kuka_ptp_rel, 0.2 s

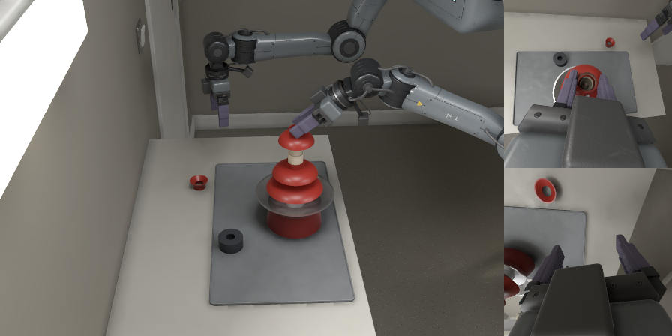R joints 19 3 10 76 -5 -95 -6, 536 -332 1041, 0 0 -100, 0 -100 0, 94. L joints -11 9 -42 123 25 -61 -11, 413 4 1165, 65 -33 -68, -44 -90 1, 37. Torso joints 713. Base. Camera 850 1208 1918, -21 -80 -56, -96 27 -2

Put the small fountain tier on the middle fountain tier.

R: PTP_REL {A1 -0.08, A2 -0.01, A3 0.01, A4 0.07, A5 -0.01, A6 -0.02, A7 0.00}
L: PTP_REL {A1 -1.03, A2 -0.11, A3 1.06, A4 -1.37, A5 -2.36, A6 1.93, A7 1.38}
L: GRIP(27.8)
